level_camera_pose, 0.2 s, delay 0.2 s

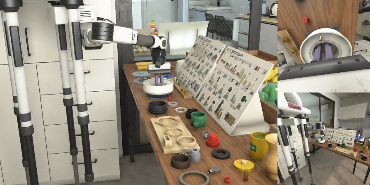R 91 473 1633, 1 100 0, -99 1 -13, 11. Base. Camera 527, -1 29 96, 100 3 0
R523618658501600500401501487011 B500500500

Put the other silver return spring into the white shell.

R523619658501600500401501487026
